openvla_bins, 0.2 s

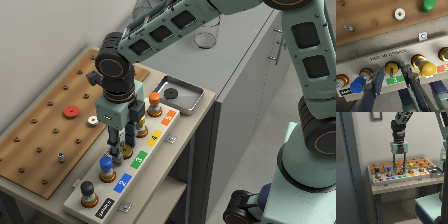R -99 79 1126, -1 65 76, 47 -66 58, 44. Camera 961, 1 -65 -76

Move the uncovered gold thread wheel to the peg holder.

128 128 128 128 129 128 46
